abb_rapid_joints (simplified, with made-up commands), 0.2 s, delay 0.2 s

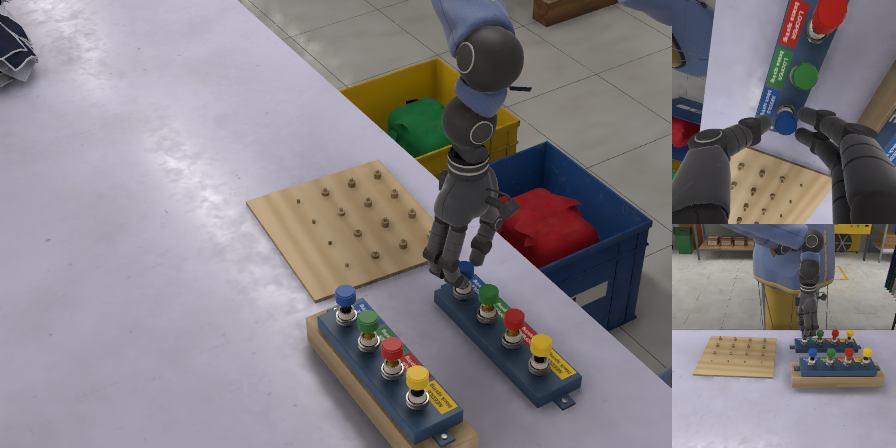R joints -24 117 21 121 -72 18 157, 577 -520 993, 0 1 -100, 93 -38 0, 32, tips 0 -28 176, 15 27 178, -15 26 178. Torso joints 625. Base. Camera 1848 -162 2124, -71 -32 -62, -38 92 -4
MoveAbsJ [-24.0,117.5,21.1,121.4,-71.7,18.3,157.3], v10, fine, tool0;
g_MoveTo 32.2;
Set_thumb [0.0,-27.9,176.4];
Set_index [15.2,27.3,178.1];
Set_middle [-15.2,26.3,177.8];
Set_torso [625.5];
Set_base [0.0,0.0,0.0];

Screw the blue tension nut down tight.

MoveAbsJ [-18.7,120.8,18.0,121.3,-70.9,22.7,157.3], v200, fine, tool0;
g_MoveTo 42.9;
Set_thumb [0.0,-36.9,176.4];
Set_index [15.2,35.4,178.1];
Set_middle [-15.2,35.3,177.8];
Set_base [0.1,0.1,0.0];
